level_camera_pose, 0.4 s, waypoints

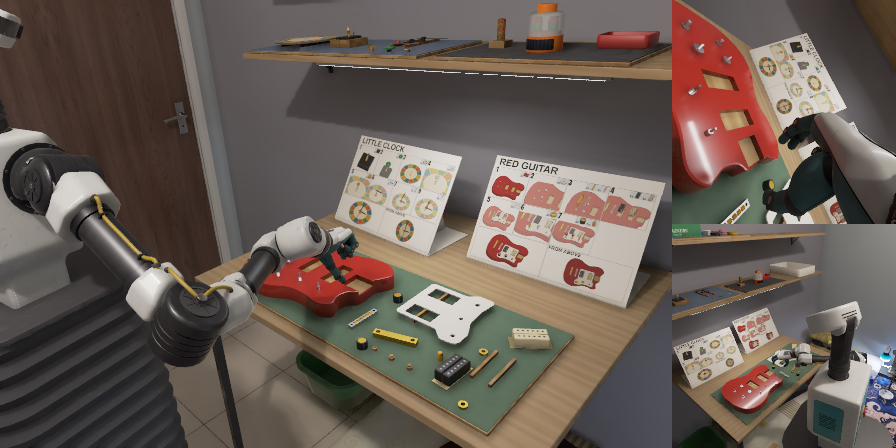R -27 583 1048, 37 90 22, 17 -30 94, 62, tips 15 10 125, 24 86 125, 6 87 125, -10 41 66, -22 39 60. Base. Camera 1504, -3 41 91, 100 8 0
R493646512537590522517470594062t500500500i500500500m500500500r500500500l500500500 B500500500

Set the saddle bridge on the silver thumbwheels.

R497649508522597512480492598029t500516500i500481500m500481500 B500501500
